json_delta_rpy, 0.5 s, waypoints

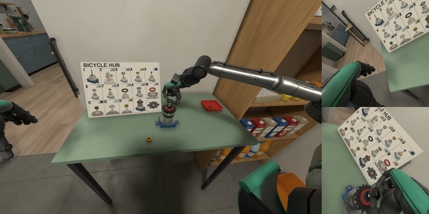R 512 -271 147, 0 0 -100, 96 27 0, 14, tips 17 26 107, 17 66 108, 6 45 63, -10 42 56, -22 42 51. L 451 213 195, 0 0 -100, -100 0 0, 96, tips 15 12 123, 21 -106 124, 4 -106 125, -13 -107 122, -28 -104 102. Base. Camera 144 -37 445, 71 -36 -61, -41 -91 6

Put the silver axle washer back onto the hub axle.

{"right": {"position": {"x": -0.3, "y": 0.4, "z": -8.7}, "rotation": {"roll": 0.0, "pitch": 0.1, "yaw": -0.2}, "grip": 0.00, "thumb": {"thumb_x": 0.0, "thumb_y": 6.3, "thumb_z": -2.6}, "index": {"index_x": 1.3, "index_y": -7.4, "index_z": -3.1}, "middle": {"middle_x": 0.0, "middle_y": 0.0, "middle_z": -0.1}, "ring": {"ring_x": -0.5, "ring_y": -0.4, "ring_z": 0.5}, "little": {"little_x": 0.3, "little_y": -0.4, "little_z": 0.6}}, "left": {"position": {"x": 0.1, "y": 0.0, "z": 0.0}}}
